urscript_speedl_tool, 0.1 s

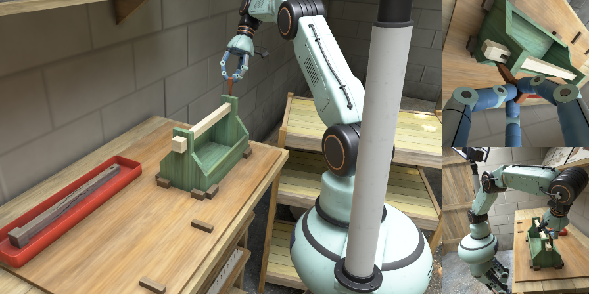R 55 408 1226, -25 85 -47, -37 -53 -76, 8, tips 0 -7 142, 14 4 145, -14 4 145. Base. Camera 676, 2 48 87, 100 -4 0

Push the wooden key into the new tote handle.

speedl(in_tool([0.013, -0.006, 0.015, 0.00, 0.00, 0.00]), a=5)
rq_move(255)
set_thumb([0.000, 0.000, 0.000])
set_index([0.000, 0.000, 0.000])
set_middle([0.000, 0.000, 0.000])
set_base([0.000, 0.000, 0.00])
